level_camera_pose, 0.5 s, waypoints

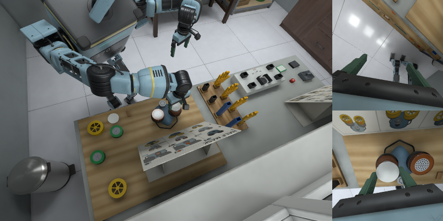R 109 710 377, 0 100 -1, -86 0 -51, 61. L 132 647 720, -1 100 0, -70 -1 -72, 110. Base. Camera 839, 7 90 43, 100 -8 0
R527678344500600499414500449061 L533662430499600500430499428110 B500500500

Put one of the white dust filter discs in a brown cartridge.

R528682343500600499414500449051
